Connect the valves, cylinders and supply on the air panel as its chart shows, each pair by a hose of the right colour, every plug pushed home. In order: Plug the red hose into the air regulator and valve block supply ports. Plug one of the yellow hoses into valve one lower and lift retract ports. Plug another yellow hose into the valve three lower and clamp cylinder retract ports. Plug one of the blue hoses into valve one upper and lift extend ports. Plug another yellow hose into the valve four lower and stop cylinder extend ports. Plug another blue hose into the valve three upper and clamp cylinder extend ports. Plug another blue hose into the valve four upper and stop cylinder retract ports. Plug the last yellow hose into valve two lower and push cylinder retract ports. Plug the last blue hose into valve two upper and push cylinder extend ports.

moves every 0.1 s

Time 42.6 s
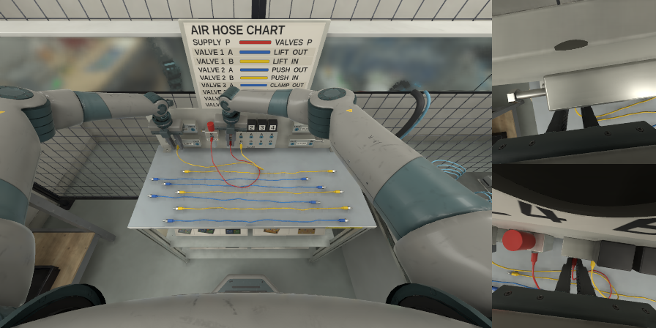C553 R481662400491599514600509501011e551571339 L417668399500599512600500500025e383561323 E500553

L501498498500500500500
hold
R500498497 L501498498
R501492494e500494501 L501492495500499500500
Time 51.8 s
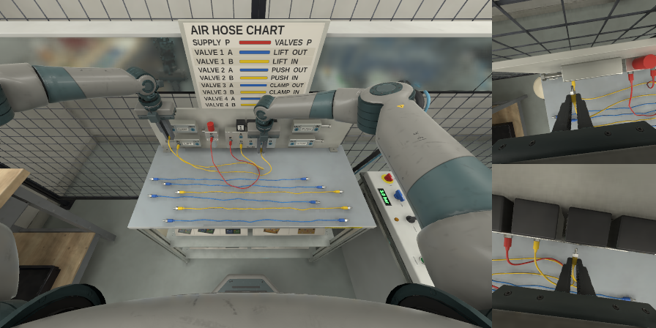C553 R517668394500599512600500500011e580567338 L416645394500600509600500501011e375547319 E500553

hold
hold
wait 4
R502499498 L502498498500501499500
hold
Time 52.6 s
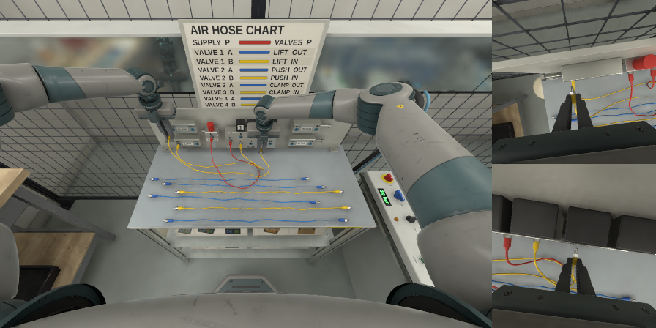C553 R517668394500599512600500500011e580567338 L416645394500600509600500501011e375547319 E500553

hold
hold
R501499501499500500500 L502498501501499501500e506498504
R501499503 L503498503502499501500
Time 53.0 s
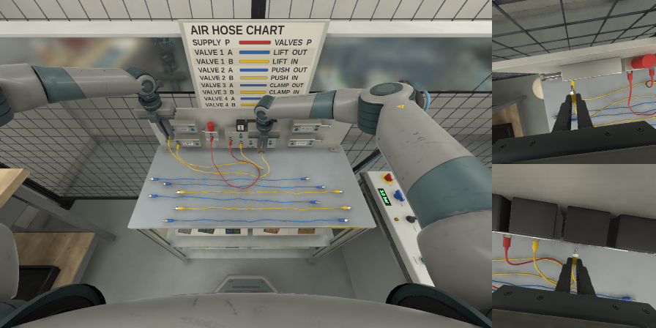C553 R517668394500599512600500500011e580567338 L416645394501600509600499500011e375547319 E500553

R501499505 L503498506
R501499507 L502499508
R501499510 L501499510
R501499512500499500500 L501499513
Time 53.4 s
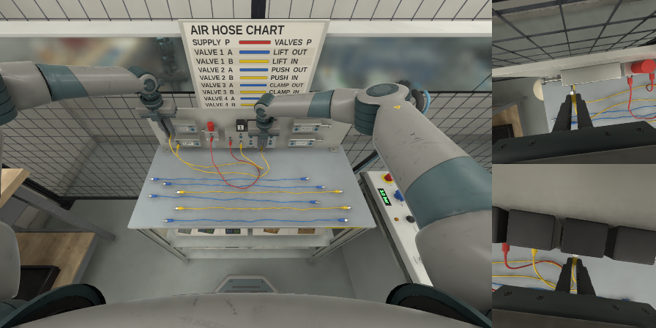C553 R517668396500599511600500500011e578568338 L417645396500599511600500501011e377546320 E500553

R501499516 L501498516
R502498520 L502497520
R501499518 L502497517
R501499514
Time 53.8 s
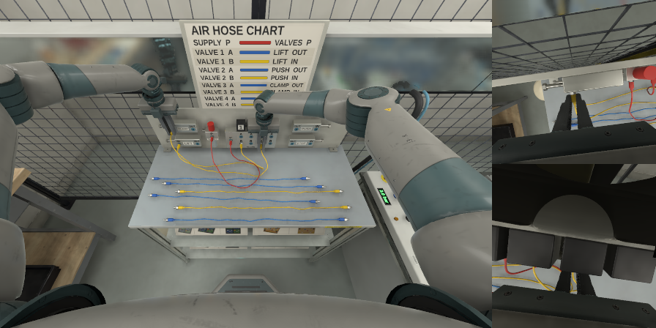C553 R517668401500600509600500501011e573570340 L417645401500600509600500501011e381549325 E500553

R501499507 L502498507
R502499502 L502498502
R502500498 L502498498
R502499495 L503498495
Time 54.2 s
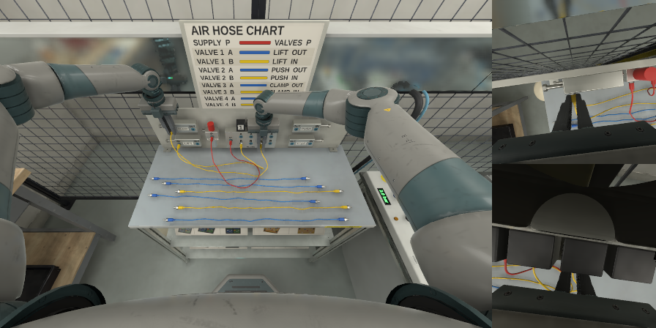C553 R517668402500600509600500501011e574570340 L417645402499600509600500501011e380549324 E500553

R502499495e503496501 L503498495
Le501496500
hold
hold
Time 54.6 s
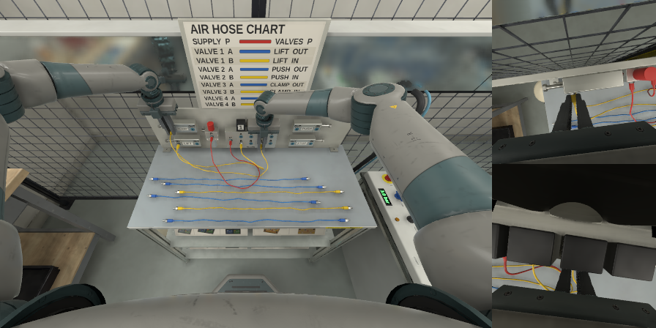C553 R517667399500599511600500501011e576567338 L417644400500599511600500501011e379546321 E500553

L503497496
hold
R502499496499501499514 L503497495499500500515
R502499496499501499510 L503497495499500500510
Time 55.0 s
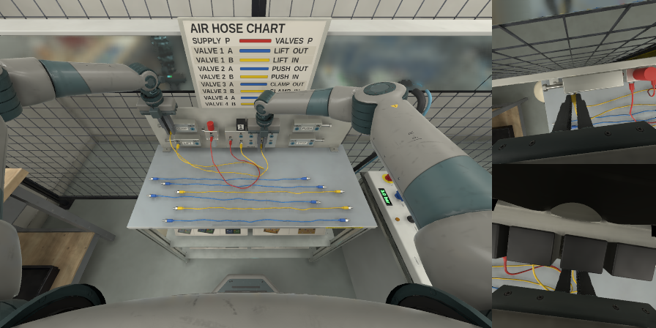C553 R517667399500599511600500501013e577567338 L417644399500599511600500501022e379545321 E500553

hold
R501499498500500500500
R500496497 L500496498
R500489494500501500500 L500489494500499500500
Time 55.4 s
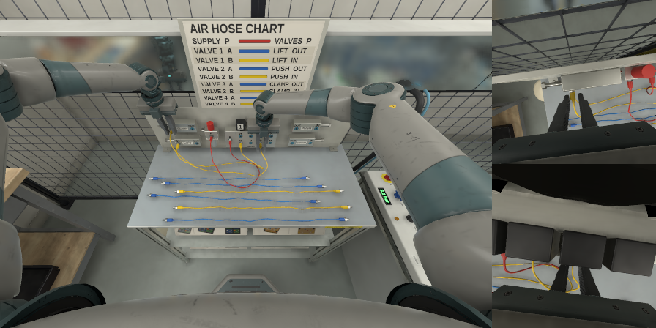C553 R517667399501599510600499501021e576567339 L417644399500599510600500501021e379545322 E500553

R502482487500504500500 L500482487501495500500
R504478478501509500500 L500478478501490500500
R507480471501514500500 L499481471501485500500
R509485468501518500500e518486497 L499485468500481500500
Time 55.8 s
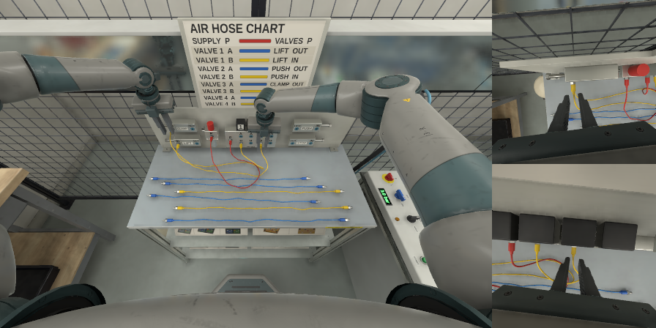C553 R518661393501599511600499492021e581562338 L417638393499599511599500511021e374541318 E500553

R511490467500521500500e516489497 L498490468500479500500
R511492468500522500500e515490497 L498492469500478500500
R513495470500522500500 L497496470500478500500
R516496473500522500500 L495499472500477500500
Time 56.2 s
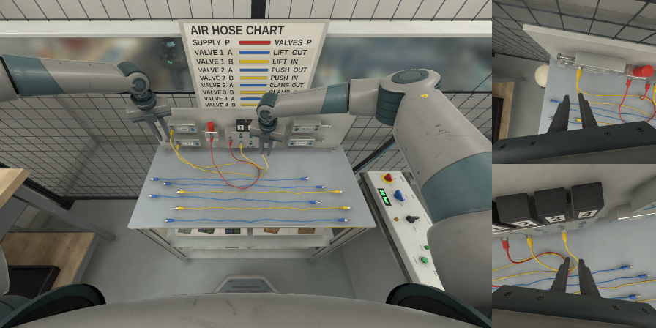C553 R521659383504599511595500468021e588559337 L416636383496599511594500535021e369538313 E500553

R522497477500522500503 L492504475500477500503
R526500481500522500500 L490510478500477500500
R530502484500522500500 L488516482500478501503
R532504486500522500503 L487520484500478501500
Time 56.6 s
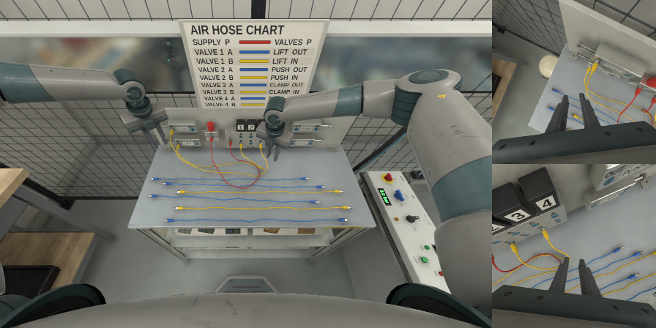C553 R529659376507599510583500444024e595559335 L412639376493599510581500559027e365539310 E500553

R533505487500522500505e521500492 L485522486500478500500
R533505488500522499500e519502492 L484522486500477500500
R533504488500522499500e520503491 L484522486500477500505
R533504487500522499500e521504490 L484523485500477501500
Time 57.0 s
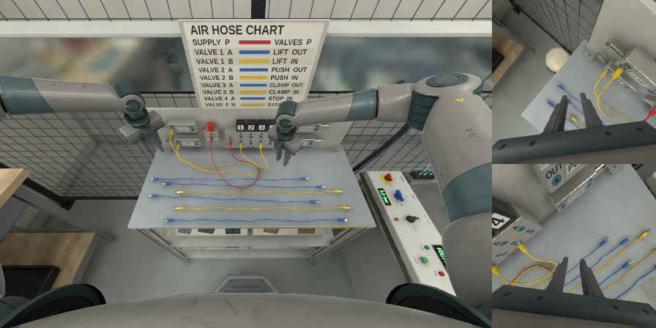C553 R540661372510599508566499425029e603559332 L407647372490599508562500578032e363543308 E500553

R533504488501522500505e522504489 L484523486500477501500
R533504488501522500500e521504489 L485523486501478501500
R533505488500522500500e520505489 L485523487501478500505
R533505488500522499500e519505489 L485524487501478500500
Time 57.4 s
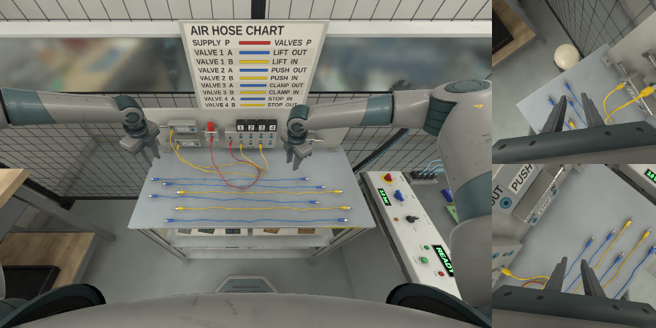C553 R551663369512599506544500410034e611560328 L401655367488599505539500592037e361547307 E500553

R531507488500522499504e518505489 L487526489500478501500
R529512489500522499500e515508490 L490529491500478501500
R525517492500520500500e511510492 L494531494500480501503
R519521495500518500500e505514495 L497530496500482500500
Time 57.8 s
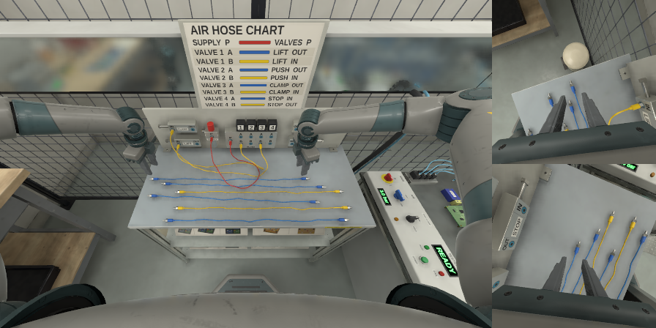C553 R560666366513599503523500403038e617562324 L397664365486599502518501598040e361552307 E500553

R513520497500514499500 L499526498501485500500
R508517498500510499500 L500519498501489500500
R505510499501506500500 L500511499
R502505499501503500500 L501505499500497500500
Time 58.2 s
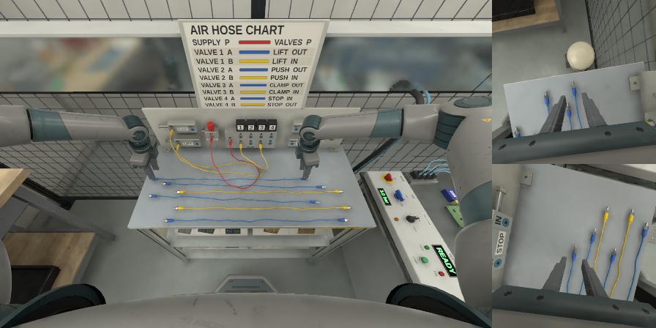C553 R564673365514599500507499400038e617566323 L397673364486599500500500600040e363557309 E500553

L501501499
hold
R501499499
hold
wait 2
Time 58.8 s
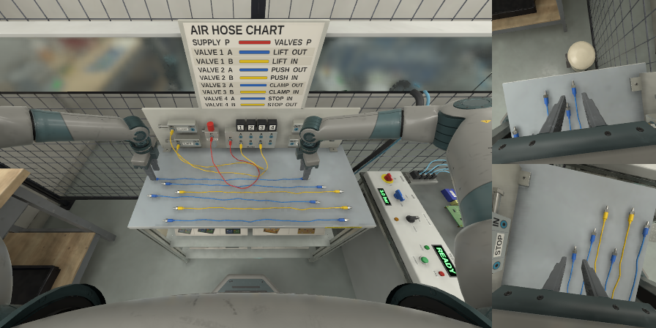C553 R564673365514599501506500400038e618566323 L397673364486599499499500600040e363557309 E500553

R501507499500500500490 L498506499500500500489
R502515499500500500484 L496514500501500500482
R502523499 L495523500
R503526499 L495526500
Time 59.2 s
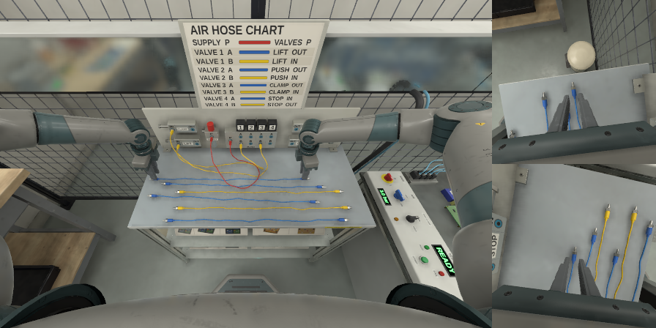C553 R565677365514599501505500400022e617569323 L396677364486599500499500600022e364560309 E500553

R503523499 L496523500
R502517499 L498517499
L499509499
R501503499
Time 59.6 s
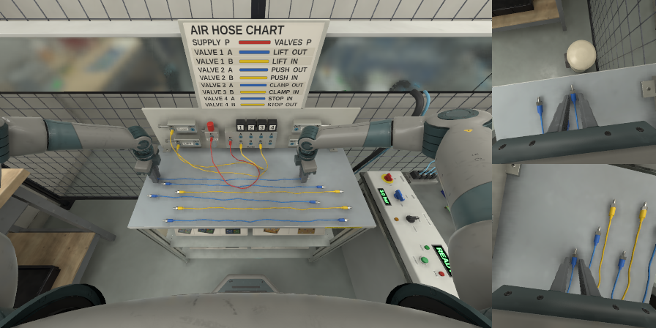C553 R565684365514599500505500400022e616573323 L395684364486599500499500600022e365564310 E500553

R501500499
hold
R501500499500500500478 L500499499500500500478
hold
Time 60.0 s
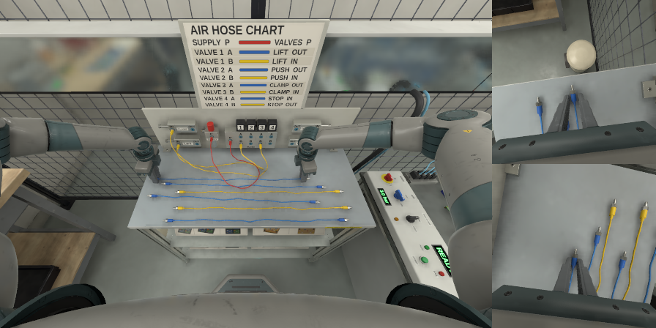C553 R566684365514599501505500400011e616574323 L395685365486599500499500600012e365564310 E500553

R500499499
hold
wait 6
R500493499e499495502 L501490498500502500500
R498486499500498501500e499491503 L503481496500505500500
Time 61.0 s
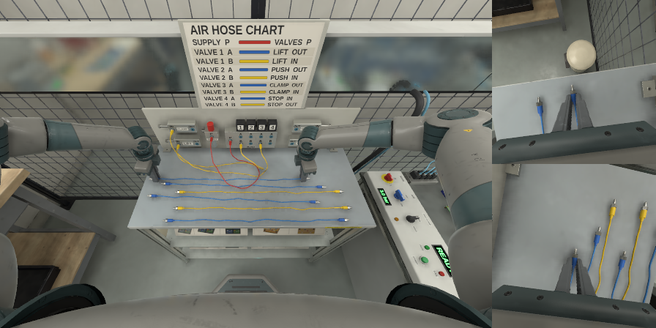C553 R565683365514599501506500400011e616573323 L395683364486599500500500600011e365564310 E500553

R493478499500495501500 L506471489500510500500
R488472499500491500500 L509467481500515500500e484485485
R480472500500488500500 L511467473500519500500e481491480
R474473502500485500500 L512470470499521500500e482490481
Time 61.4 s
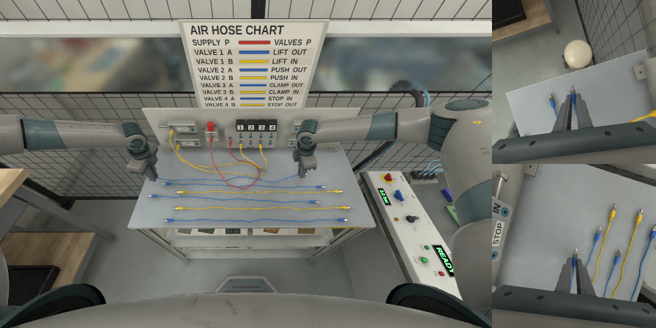C553 R561675366514599502516500401011e615568324 L397673358486599503518499598011e359559305 E500553

R469477503500483500500 L515472476499522500500
R468479504500482500500 L519474485499523500500
R467480504499481500500e477488514 L524473497499523500500
R467482504499482500500 L528473507500524500500
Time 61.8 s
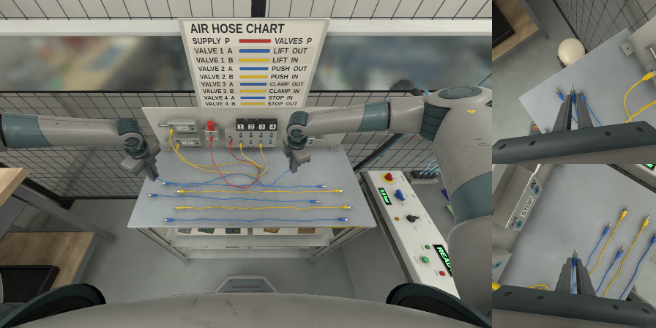C553 R550667367513599505537500407011e610564328 L404663354488599506544500590011e356554301 E500553

R466484504500482500500 L531472514500524500500
R465486504500482500500 L533473518500524500500
R464486504500481501500 L534472520500523500500
R464487504500482501500 L534472521500523500500
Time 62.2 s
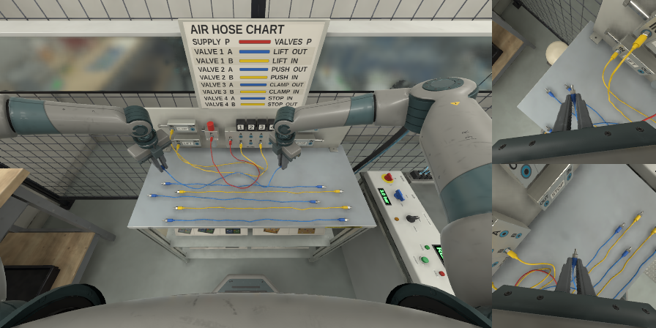C553 R538663369512599507556499417011e602561332 L415655361490599509567500574011e361550307 E500553

R464487505500482501500e471493512 L533472521500523500500
R464487504500482500500 L533472520500523500500
R464487504500482500500 L534473520500523500500
R464487504501482500500 L533473521500523500500e524486520
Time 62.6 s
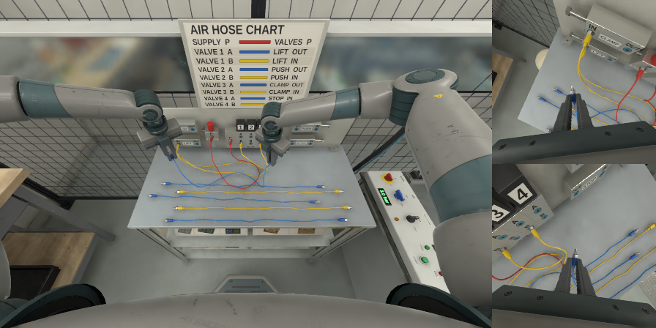C553 R527660370510599509570499429011e593559336 L424647367492599511583500556011e367545313 E500553

R464487505501482501500 L531476523500524500500e524486519
R464487505500481501500 L529479526500524500500
R464487505500481501500 L524485530501524500500
R464487505500482500500 L520491534501523500500
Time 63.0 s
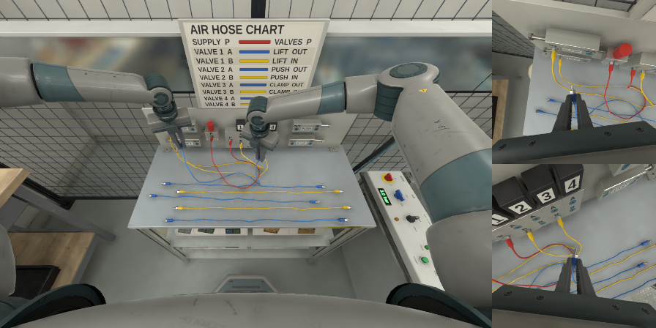C553 R513655373507599511586500448011e584557338 L435640377496599513596500528011e375541318 E500553

R464488505500482500500 L515497539501523500500
R466489508500482500500e472497505 L511503540500522500500
R470491512500482500500e473496504 L508514534500518500500
R474493517500482501500 L506526524501512500500
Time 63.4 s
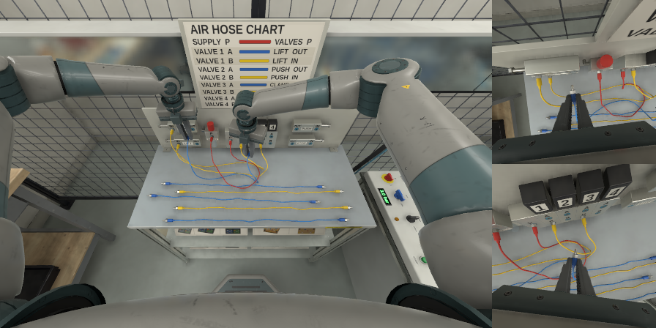C553 R501652376505599512595499467011e575556340 L438642390499599512600500504011e382544324 E500553

R479496523501482501500 L504534513
R483499527501482501500 L502537506501503500500
R486501530501482500500 L501536502
R489503531500483500500 L500536501e511523506
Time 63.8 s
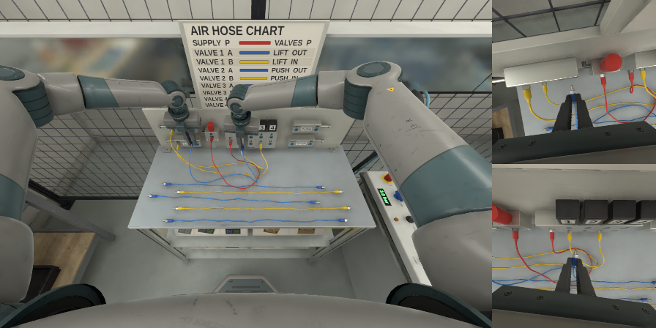C553 R496652384502599513599500486011e568557341 L439654393500599513600500500011e386553326 E500553

R491506528500486500500 L501536500e512522506
R494509523501490500500 L501535500
R497510515501494501500 L501529500
R500509508 L501521500
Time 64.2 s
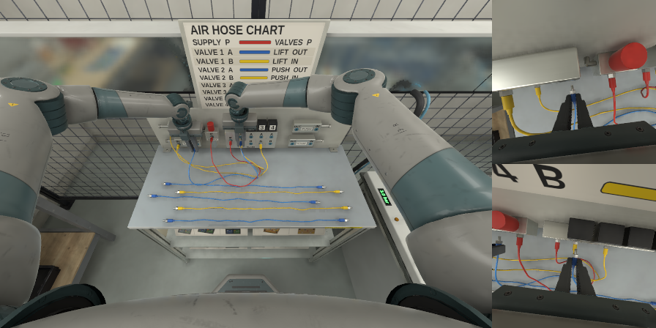C553 R493655393500599513600500500011e562561340 L439667393500599513600500500011e389559327 E500553

R501505503 L501511499
R501501500501499500500 L501504499
hold
hold
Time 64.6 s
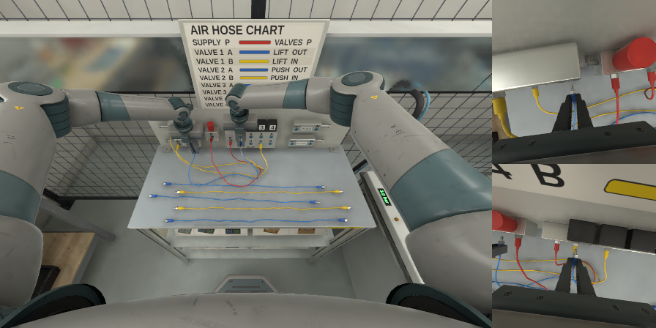C553 R493657394500599514600500501011e562562341 L439669394500599513600500500011e389561328 E500553

R500499499
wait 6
L501498498
hold
hold
hold
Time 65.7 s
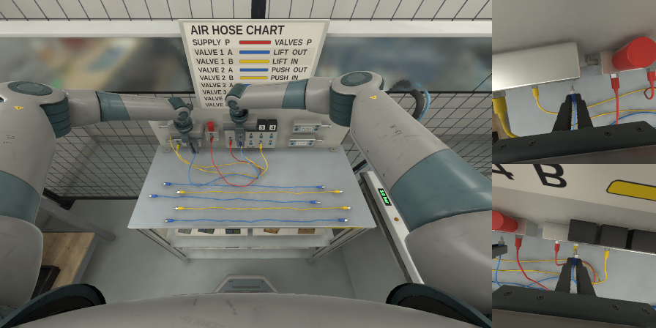C553 R493657394500599514600500501011e561562340 L439669393500599513600500500011e389561328 E500553

R502499501499500500500 L501498502
R502499504 L502498505500499500500
R501499506 L502499507
R501499508 L501499508
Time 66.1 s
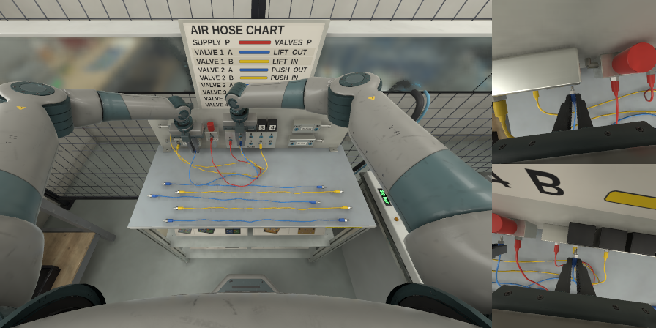C553 R493657395500599513600500501011e560563341 L439669395500599513600500501011e390561328 E500553

R501499510 L501499510
R501499512 L501498512
R501498516 L501498516
R501499519 L501498520
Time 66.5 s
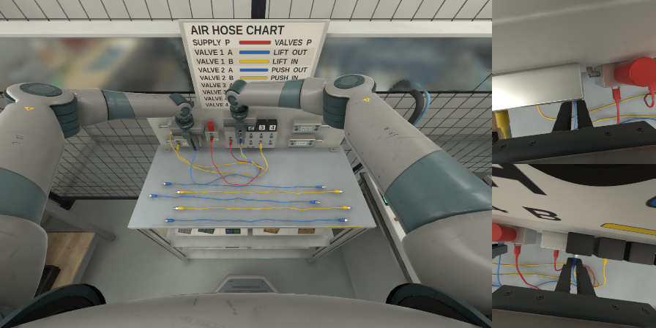C553 R493657399500599512600500501011e557564341 L439669399500599512600500501011e393563330 E500553

R501499517 L501498518
L501498514
R501499507e498496500 L501499507
R501499502 L501499503
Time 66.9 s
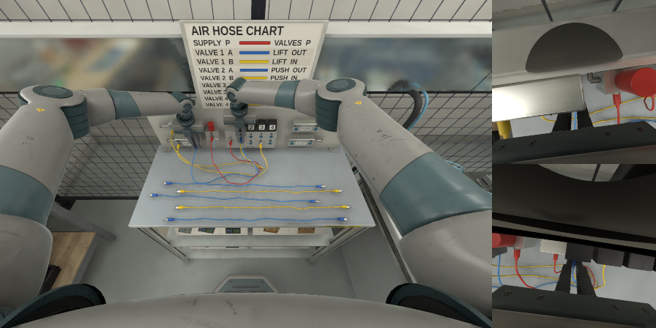C553 R493657403500599511600499501011e554566342 L439669402500599511600500501011e396565333 E500553

R501499498 L501499499e495493498
R501499495 L501499496
R501499495 L501499495
hold
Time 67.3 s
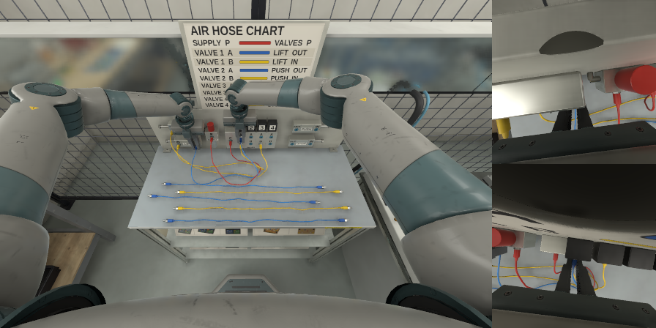C553 R493657400500599513600500501011e557564340 L439669400500599513600500501011e394563330 E500553

hold
hold
R502499496500500500514 L502498496500500500514
R502499496500500500510 L502498496500500500510
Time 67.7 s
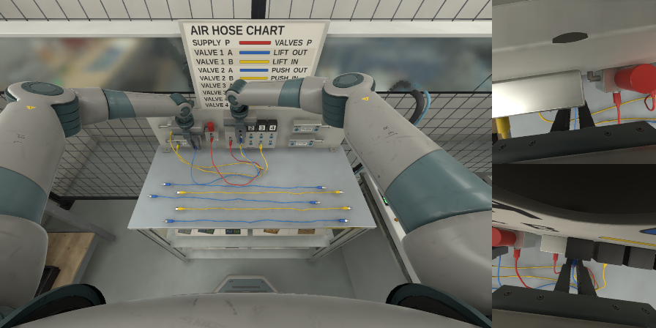C553 R493657399500599513600500501026e557563340 L439669399500599513600500501026e393562329 E500553

L501498498
hold
R501498498 L500498499
R501492495 L501492495
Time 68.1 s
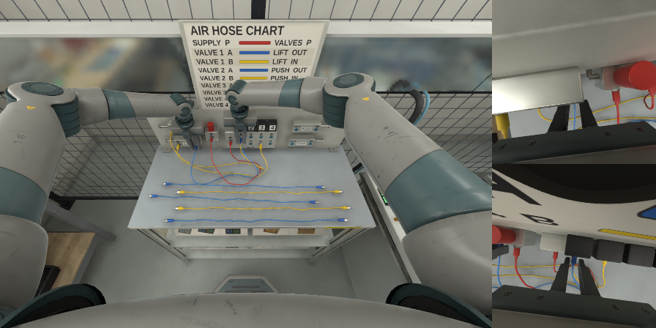C553 R493657399500599513600500501021e557563340 L439669399500599513600500501021e393562330 E500553

R502484489500502500500 L501483490500498500500
R508478477500506500500 L501473484500493500500
R516477465500511500500 L500466479500488500500
R526481456500517500500 L501464476500483500500
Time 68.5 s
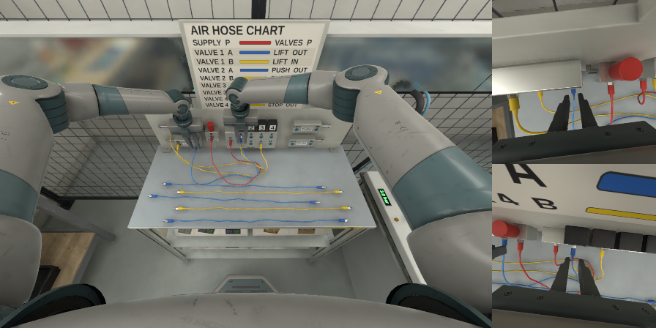C553 R495651393501599513600500495021e564558341 L439662395499599514600500508021e389557328 E500553

R533486452500520500500e541482498 L500464475500480500500e488476496
R541493455500522500500 L500465476499479500500
R547498461499523500503 L499465476499478500500
R554504468499524500500 L500465475499477500500
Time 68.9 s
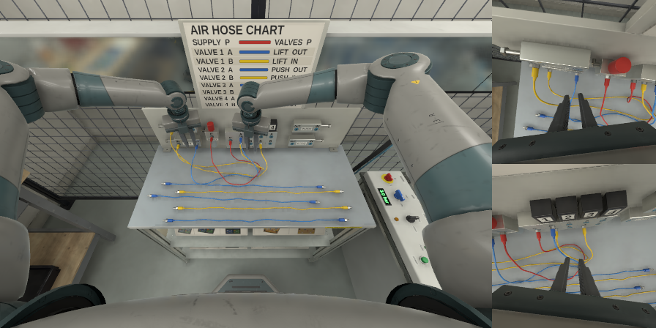C553 R507648379504599514596500471022e579552339 L439650387496599513595500531021e384548325 E500553

R558508473499524500504e546500489 L500467475500477500500
R561510476499523499500 L499472475500477500500
R562511478499523500500 L498480473499478500503e496486496
R562511478500523500500 L497491472499478500500
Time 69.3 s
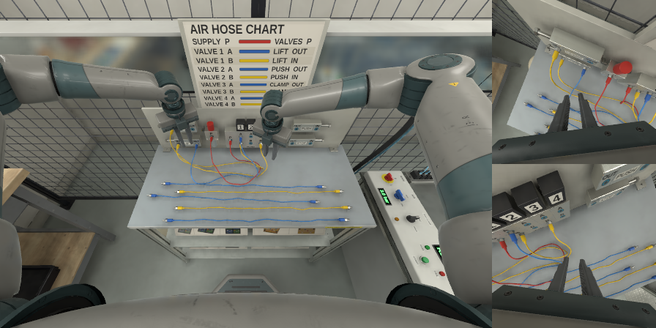C553 R526650371507599511584500446026e596552335 L438640379493599512583499555022e380541322 E500553

R562512478500523500504 L496502471499477500505
R561511478500523499500 L494513469500477501500
R561511479499523499500e543503477 L493520468500477501503
R560511479499523499500 L492524467500478500500
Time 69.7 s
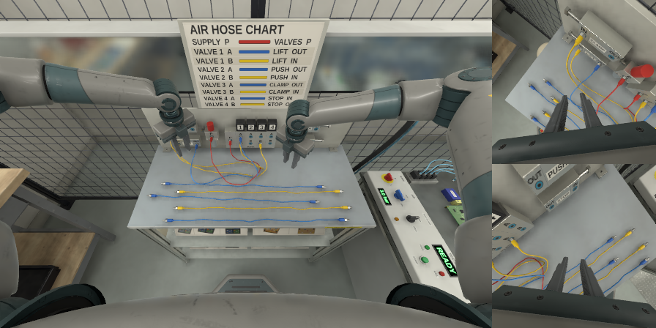C553 R547654364510599509567500426030e612554327 L436643370489599509565500576030e377542321 E500553

R561511479500523500504 L493525467500478500503
R560510479500523500500 L493524467500477500500e494514497
R561511478500523500500 L493525467500477500503e496514498
R561511478500523499500 L493525468500477500500
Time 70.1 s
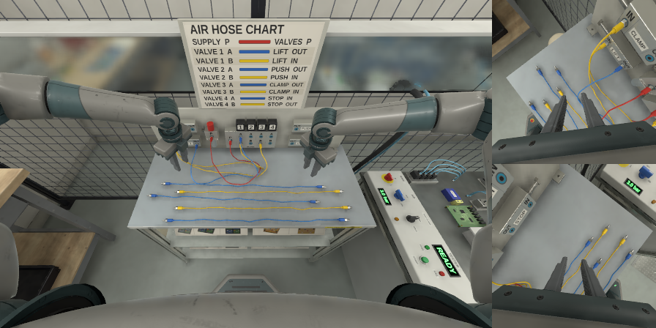C553 R568659358512599506544500410034e627555317 L434652359487599506543500590036e374547319 E500553

R561512478500523499504 L492526468500478500500
R559513480500523499500 L493529473500478500500
R556515481500522499500 L494533477499478500503
R547521485500520499500 L496535485500480500500
